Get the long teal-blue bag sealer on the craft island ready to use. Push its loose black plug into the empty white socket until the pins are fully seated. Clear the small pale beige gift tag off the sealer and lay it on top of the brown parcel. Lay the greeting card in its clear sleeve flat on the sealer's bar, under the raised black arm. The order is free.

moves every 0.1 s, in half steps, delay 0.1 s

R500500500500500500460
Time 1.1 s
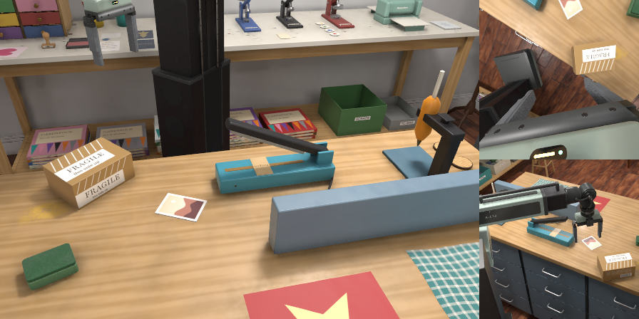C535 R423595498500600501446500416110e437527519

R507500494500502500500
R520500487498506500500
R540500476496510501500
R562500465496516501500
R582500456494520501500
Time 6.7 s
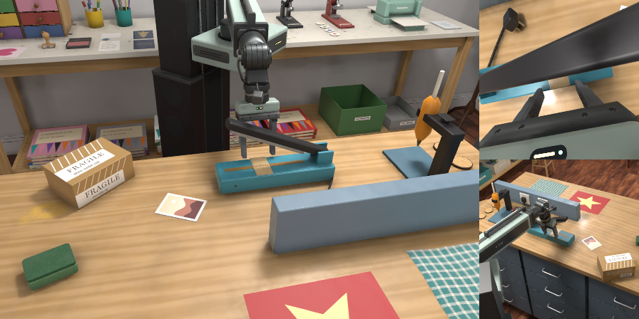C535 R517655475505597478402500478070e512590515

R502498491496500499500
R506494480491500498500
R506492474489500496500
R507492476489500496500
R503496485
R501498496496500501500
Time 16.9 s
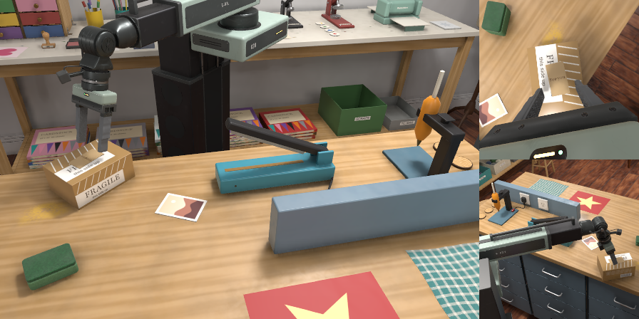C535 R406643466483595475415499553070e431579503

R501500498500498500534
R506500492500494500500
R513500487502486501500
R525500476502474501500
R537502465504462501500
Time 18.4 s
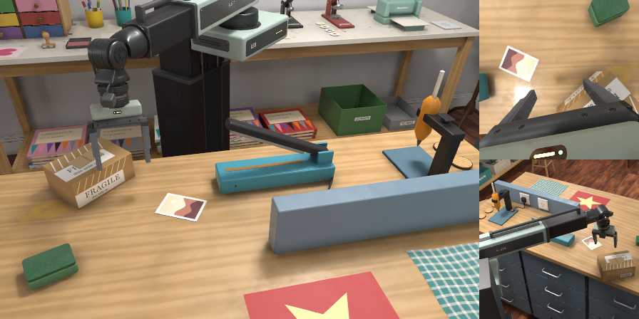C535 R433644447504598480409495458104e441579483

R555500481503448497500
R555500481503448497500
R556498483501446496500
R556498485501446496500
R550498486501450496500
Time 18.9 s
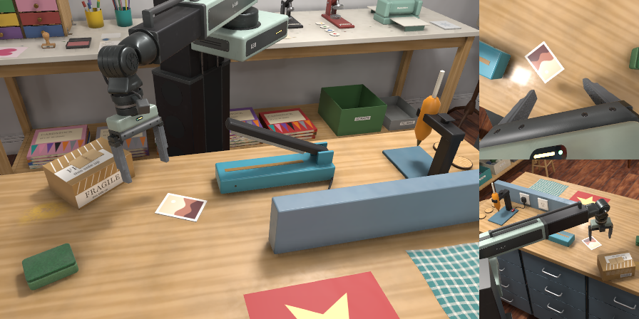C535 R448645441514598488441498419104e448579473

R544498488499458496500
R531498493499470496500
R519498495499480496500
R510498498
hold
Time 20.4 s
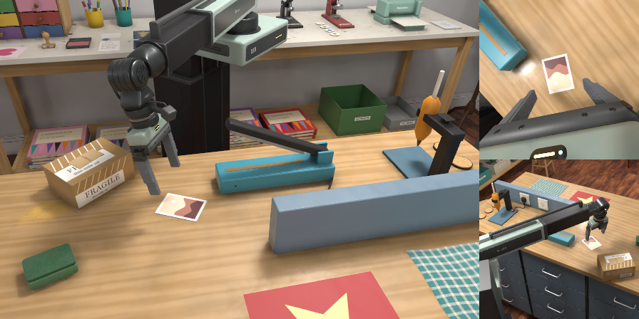C535 R459650439521598494473500404104e453584466

R500558500e503544497
R500556500e501544498
R500556500e500544498
R500550500e498544500
R500538500e494540501
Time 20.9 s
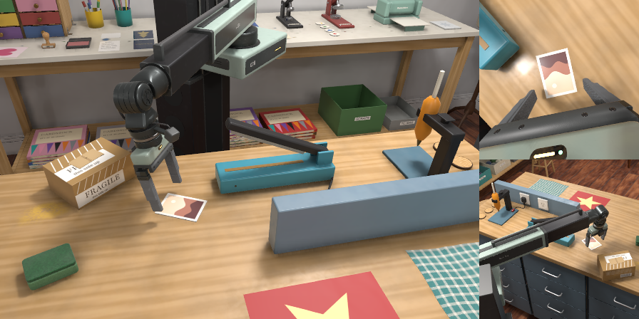C535 R459663439520598494473500404104e454597466

R500520500e496522501
hold
hold
hold
hold
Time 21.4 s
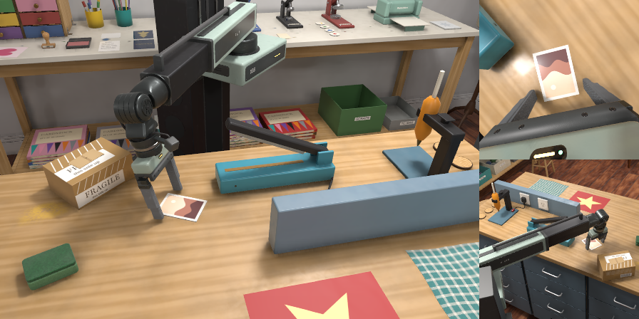C535 R459668439521597494473500404104e453602466

hold
R500502500
R500504500
R500506500
hold
R500500500
hold
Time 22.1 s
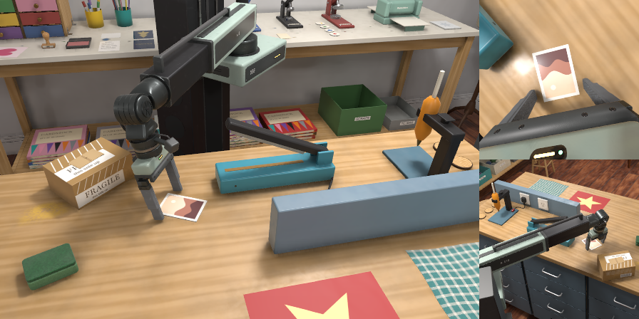C535 R459668439522597494473500404104e453603466

hold
hold
hold
R500500500498500500473
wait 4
R500500498500500500496
hold
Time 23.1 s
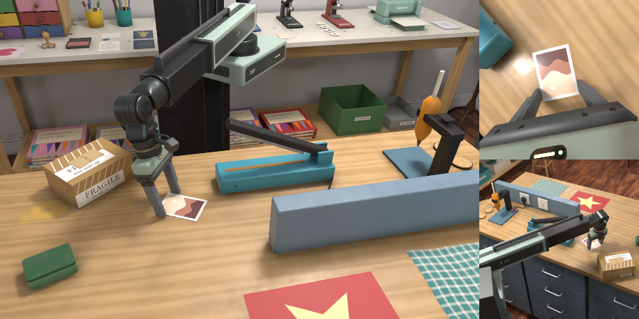C535 R459668439522597494473500404079e453603466

hold
R500498498
R500488498e502488501
R500472500e502472501
R500454500e499460502
R500446500e497456503
R500442500e495454503
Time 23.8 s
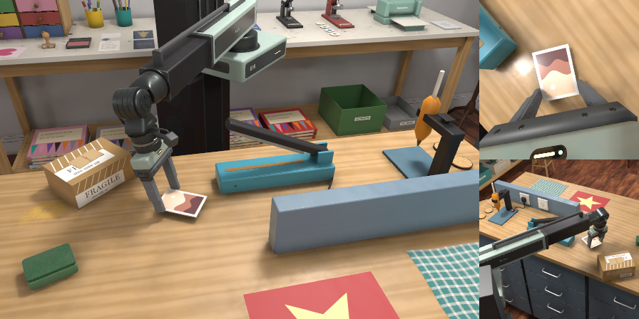C535 R459663439522597494473500404079e453598466

R500444500e499454502
R500452500e504456501
R502468500e506466501
hold
R500500500
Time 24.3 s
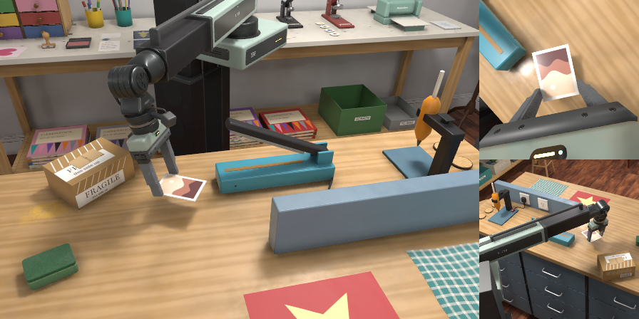C535 R459651439522597494473500404079e453586466

hold
hold
hold
R510500508500506500500
R522498517500512498500
R541498534500522498500
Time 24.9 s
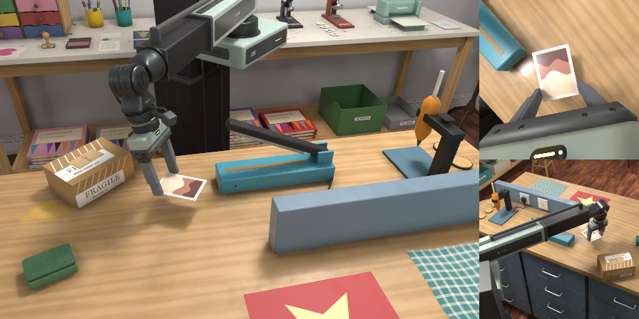C535 R460651439522597494471500404079e453586467

R552498547499532496500
R559498560499542496500
R561498568499546496500
R562498572500546498500
R562498574500544498500
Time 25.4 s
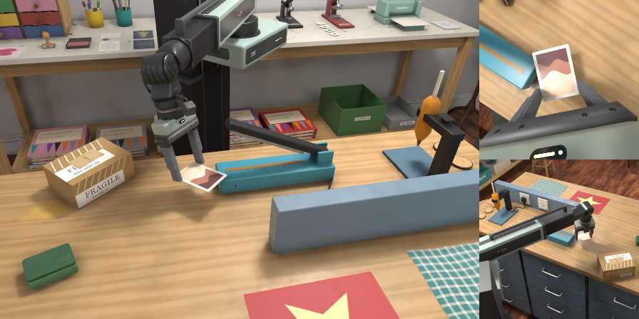C535 R473651452520597486442500418079e467586486

R568500573500542500500
R573500569502538500500
R583502559502534500500
R589502547504530499500
R594502532506528499500
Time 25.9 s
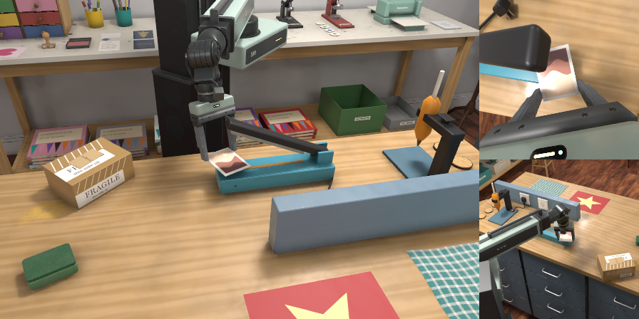C535 R493651471513597478416499446079e488586510

R596500515504528499500
R587500502502530500500
R569500496502528500500
R546500494501522498500
R525500492500516498500
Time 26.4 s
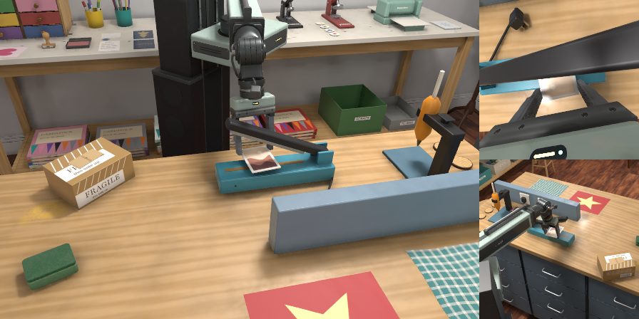C535 R515651475506597478405499470079e510586514

R509500496
hold
hold
R500500500
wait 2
R500504500
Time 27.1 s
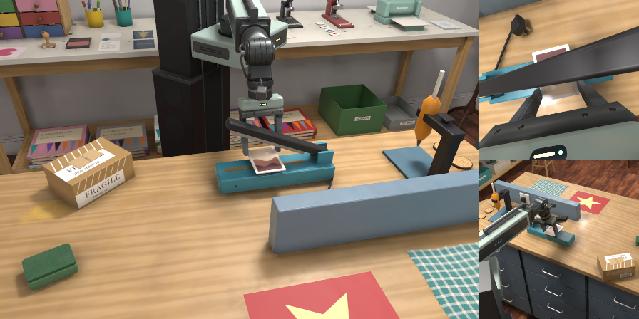C535 R519651473505597478403500477079e513586513

R500512500500502500500e500512500
R500518500e500518500
R500516500e500516500
R500506500
hold
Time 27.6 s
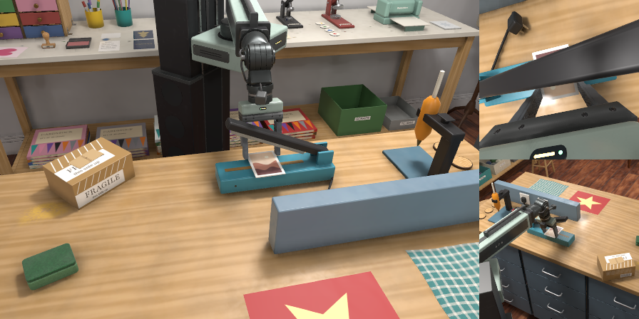C535 R519655473505597478402500478079e513589513

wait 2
R500502500
R500504500
R500506500
hold
R500502500
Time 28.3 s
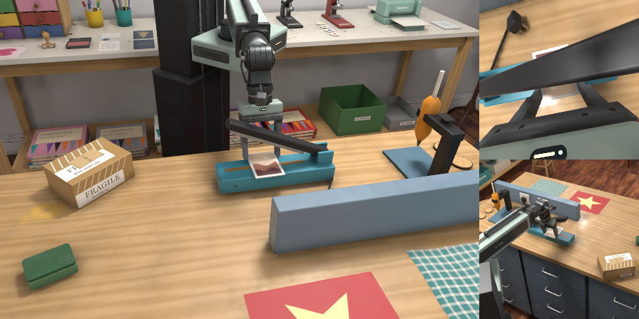C535 R519655473505597478402500478079e513590513

hold
R500502500
hold
hold
hold
R500500500500500500517
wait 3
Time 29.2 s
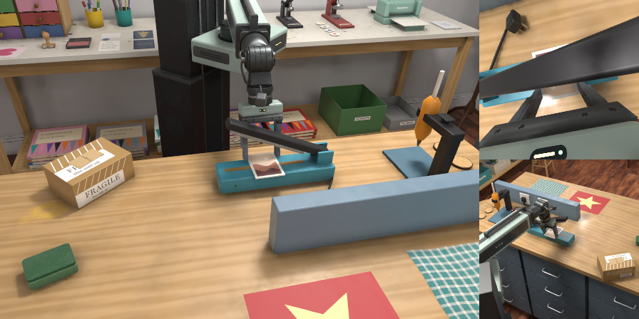C535 R519656474505597478402500478079e513590513

hold
hold
hold
hold
R499498504
R498498509498498500500
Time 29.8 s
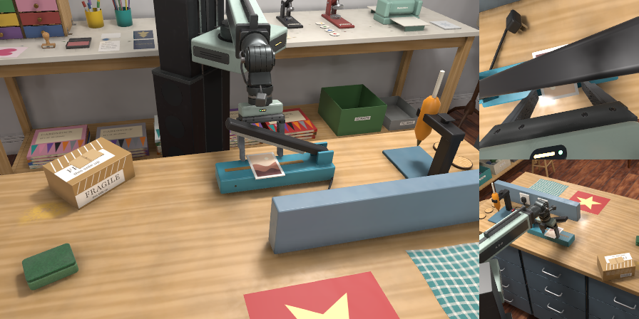C535 R519656474505597478402500478096e513590513

hold
hold
hold
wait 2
R500492500e500494500
R500480500e500480500
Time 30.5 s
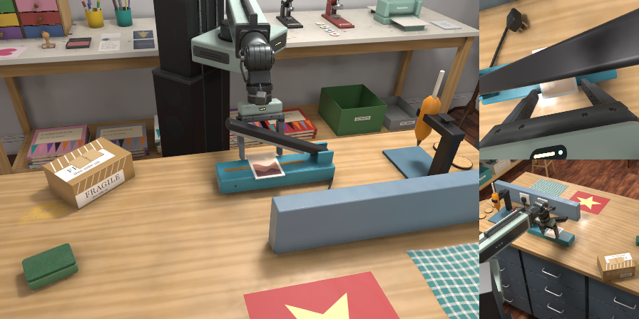C535 R518655475505597477403500477096e513590515

R500464500e499466502
R500450500e499458504
R500440500e499454504
R500442500e499454502
R500442500e500456500
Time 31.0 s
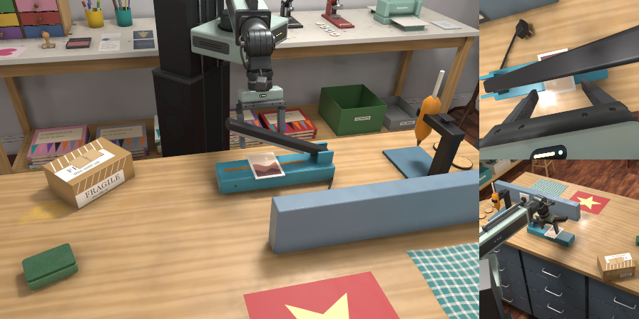C535 R518645475505597476403500477096e513581516

R500444500e500456500
R500442502e500456500
R500444502e500456500
R500444500e500456500
R500452500e500456498
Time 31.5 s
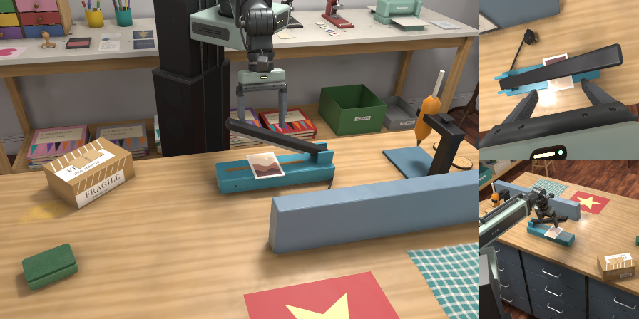C535 R519632475505597476403500477096e513569516

R500466500e501464496
R500484500e501484498
hold
hold
R511502504501500498460
R527502508503498495460
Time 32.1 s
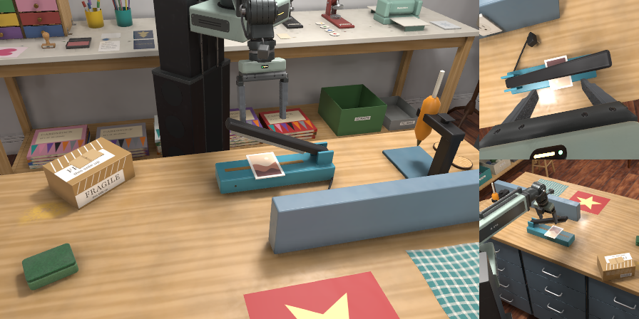C535 R518627475505597477403500477096e513562515

R549500515504496493460
R568500517506496490500
R579498506504496489462
R581496487499496488500
R569494459494498491500
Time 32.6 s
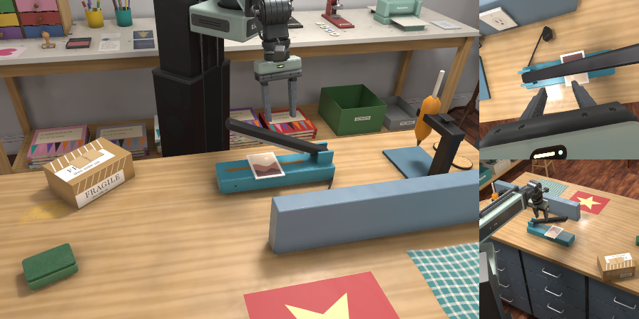C535 R532627477512597480404507475056e521562515

R548492433487502495500
R529490411484508500500
R513490398482510502500
R506488394482510504500
R502486395482510504500
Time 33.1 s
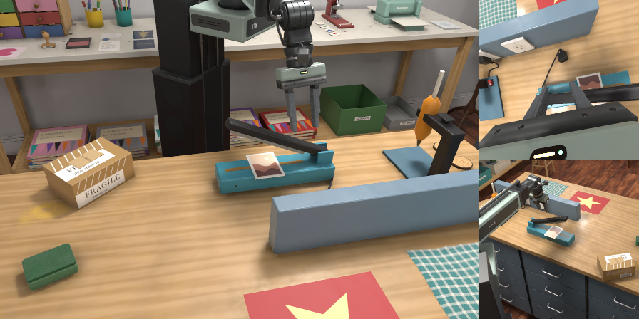C535 R544625459514594470403507477046e530562503

R503484405482510504500
R501486418484508504500
R501488440486506503500
R499490461490504502500
R498494484
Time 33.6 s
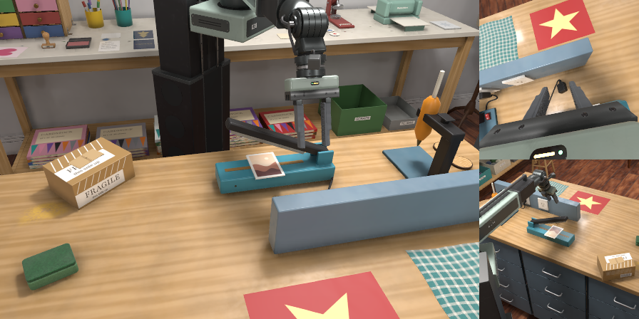C535 R545622436508590457401501484046e535562489

R499498494
hold
hold
R501500504501498504500
R500502508501494512500
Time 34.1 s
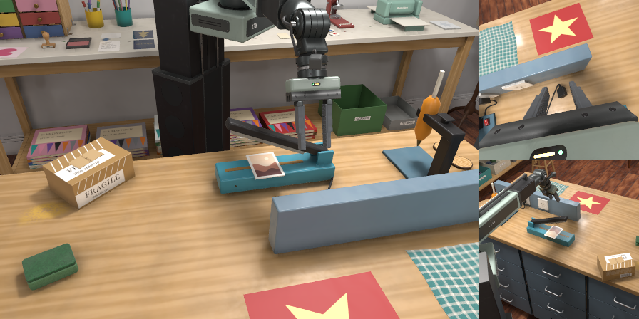C535 R545621433507589455401499485046e535562488

R497504515503490522500
R496504519505488530500
R493502524505484540500
R492496527506482544500
R491490523506484542500
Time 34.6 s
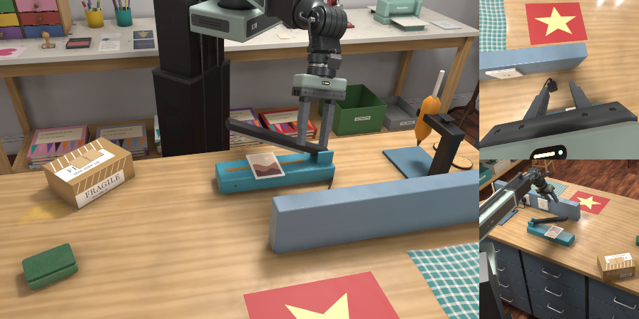C535 R544622438488590458407475473046e543562490

R494486518504488536500
R495488513502492528500
R496490509502496518500
R499494502502498508500
R500498500
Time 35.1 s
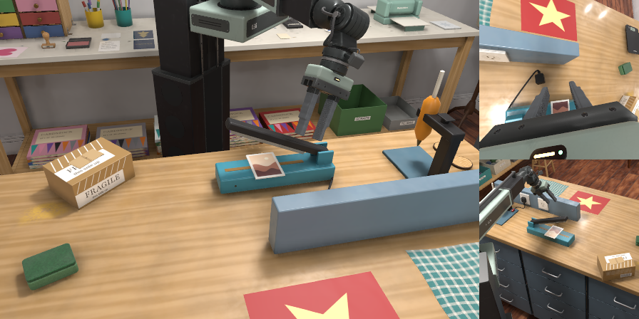C535 R542619442469586459419453464046e554562493

hold
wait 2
R500506500e500508500
R500518500e500518500
R500530500e500532500
R500542500e500538498
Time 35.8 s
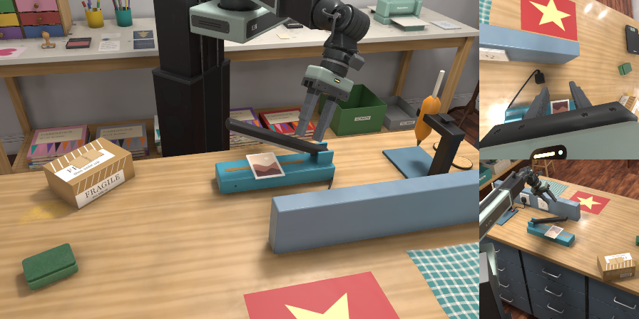C535 R542621442469586459419453464046e554563493

R500552500e497544495
R500558500e496546493
R500556500e497544495
R500552500e500544498
R500552500e500544500
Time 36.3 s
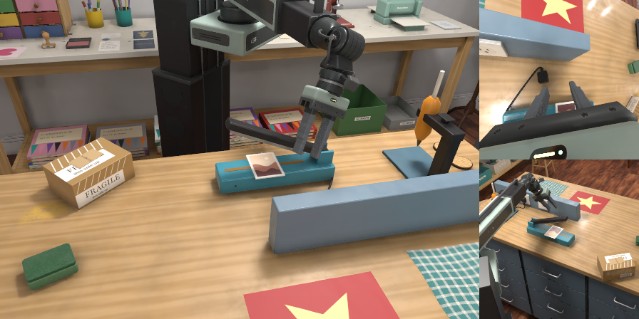C535 R542633442470587460419455463046e554575492

R500550500e500544500
R500552500e500544498
R500554500e500544498
R500552500e500544498
R500550500e500544500
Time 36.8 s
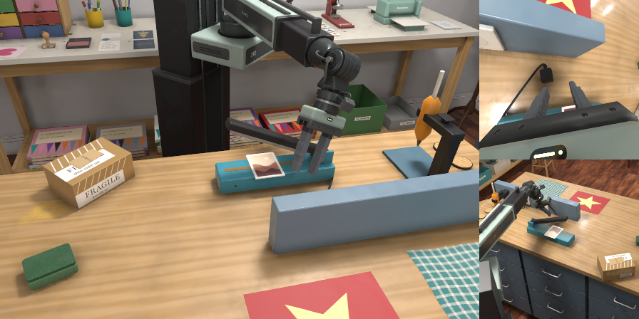C535 R542646442470587460419455463046e554588492

R500550500e500544500
R500552500e500544500
R500546500e502544501
R500534500e504540507
R500520500e503524505
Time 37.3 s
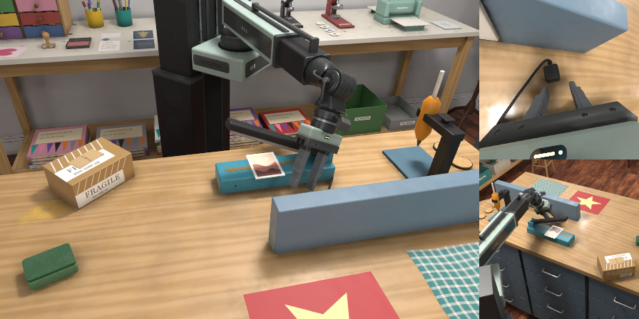C535 R542658442469586459419454464046e554600493

hold
hold
hold
hold
R503500495
R506500488
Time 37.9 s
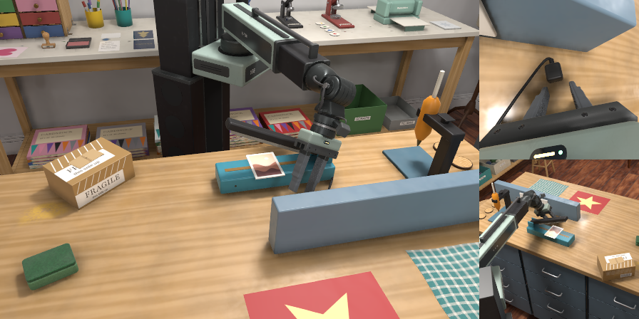C535 R542660442469586459419453464046e554603493

R510502481500500498500
R511502475
R512502473500500498500
R513502475499500496500
R510500479
